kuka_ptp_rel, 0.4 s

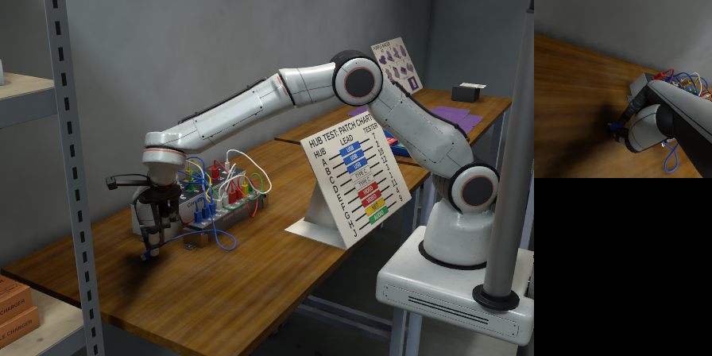R joints -38 42 74 -54 70 71, 674 359 911, -9 6 -99, 81 -58 -10, 0, tips 21 51 176, 23 77 177, 9 62 100, -14 57 89, -30 56 80. Torso joints 506. Base. Camera -199 1270 1560, 49 -80 -36, -85 -52 1

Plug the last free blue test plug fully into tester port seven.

PTP_REL {A1 0.44, A2 -1.32, A3 0.02, A4 -0.02, A5 0.20, A6 -2.47}
SET_thumb({thumb_x 0.8, thumb_y 1.7, thumb_z 0.2})
SET_index({index_x 0.3, index_y -2.3, index_z -1.1})
SET_middle({middle_x 0.1, middle_y 0.0, middle_z -4.8})
SET_ring({ring_x -0.3, ring_y 1.1, ring_z -5.1})
SET_little({little_x -0.6, little_y 1.3, little_z -3.7})
